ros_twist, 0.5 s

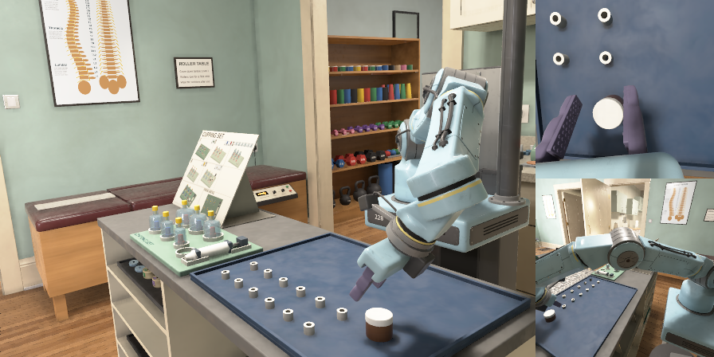R 617 327 81, 9 -55 -83, -99 -16 0, 48. Base. Camera 1108 762 373, -55 -81 -18, -82 57 -6

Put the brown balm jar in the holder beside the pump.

twist: {linear: {x: -0.011, y: 0.080, z: -0.001}, angular: {x: -0.05, y: -0.01, z: 0.34}}
gripper: {position: 0.048}
cmd_vel: {linear: {x: 0.000, y: 0.000}, angular: {z: 0.000}}
